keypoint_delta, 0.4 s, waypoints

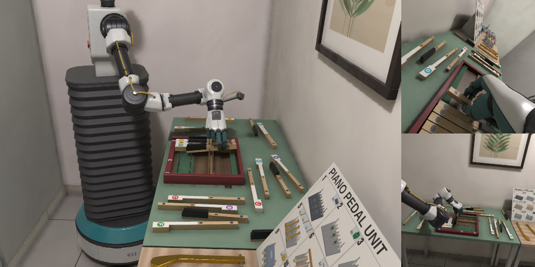R 92 603 1201, 9 100 -4, -1 -4 -100, 7, tips 15 36 124, 24 58 125, 6 58 126, -10 43 56, -22 42 51. Base. Camera 665, 1 42 91, 100 -2 0

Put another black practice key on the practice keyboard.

R496504499506499494506500509t502515495i499494498m499492497r500500500l500500500 B500500500
